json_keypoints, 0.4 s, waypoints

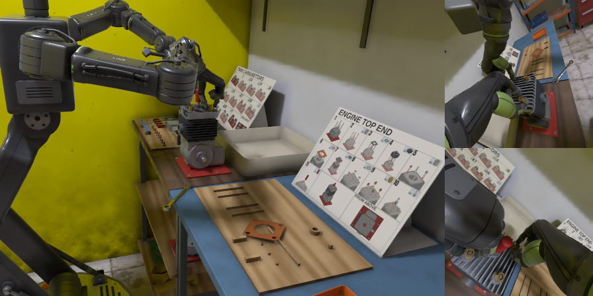R 529 -32 241, 6 7 -100, 98 19 8, 7, tips 15 31 124, 15 64 125, 6 43 74, -10 40 66, -22 39 60. L 461 41 241, 3 -17 -98, -45 88 -17, 7, tips 16 -31 125, 16 -61 125, 6 -44 66, -10 -42 59, -22 -41 53. Base. Camera 113 -1225 559, 34 87 -35, 94 -35 4
{"right": {"points": [521.1, -41.1, 360.5, 515.2, -34.9, 240.1, 542.1, -29.8, 242.1], "thumb": [14.5, 31.1, 124.1], "index": [15.4, 63.9, 125.2], "middle": [6.2, 43.2, 74.1], "ring": [-9.9, 39.9, 65.8], "little": [-21.5, 38.8, 59.5]}, "left": {"points": [457.1, 61.4, 359.5, 454.9, 52.5, 239.1, 467.1, 29.0, 243.6], "thumb": [15.8, -30.7, 124.6], "index": [15.7, -61.3, 125.2], "middle": [6.4, -43.7, 65.9], "ring": [-9.8, -42.2, 58.6], "little": [-22.0, -40.9, 52.9]}, "base": [0.0, 0.0, 0.000]}

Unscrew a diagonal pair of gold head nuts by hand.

{"right": {"points": [520.6, -36.7, 360.0, 515.6, -30.7, 239.4, 543.1, -30.4, 241.5], "thumb": [14.6, 30.9, 124.2], "index": [15.2, 63.7, 125.1], "middle": [6.4, 43.2, 73.9], "ring": [-9.9, 39.8, 65.6], "little": [-21.1, 39.0, 59.4]}, "left": {"points": [460.9, 64.0, 359.0, 457.3, 54.5, 238.6, 464.9, 28.9, 243.5], "thumb": [15.8, -30.8, 124.6], "index": [15.5, -61.7, 124.3], "middle": [6.3, -43.8, 66.0], "ring": [-9.9, -42.1, 58.1], "little": [-21.3, -41.0, 52.2]}, "base": [0.1, 0.1, 0.000]}
